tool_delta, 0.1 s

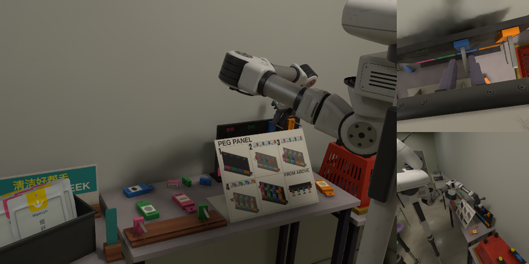R 316 476 1463, -22 86 46, 90 0 43, 23. Base. Camera 702, 1 34 94, 100 -4 0

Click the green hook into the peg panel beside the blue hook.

R482461461499500502500 B500500500
